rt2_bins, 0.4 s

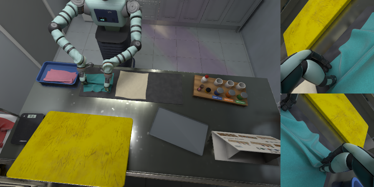R 642 -117 22, 1 0 -100, 100 0 1, 0, tips 13 33 106, 20 40 105, 4 42 106. L 672 73 18, 0 0 -100, -100 1 0, 19, tips 13 -24 104, 17 -55 105, 4 -55 105. Base. Camera 1202 367 1055, -44 -2 -90, -9 100 1

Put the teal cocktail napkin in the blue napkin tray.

0 128 128 128 128 128 128 255 128 128 128 128 128 128 128 128 128 131 128 127 128 128 128 196 128 128 128 128 128 128 128 128 128 128 128 128
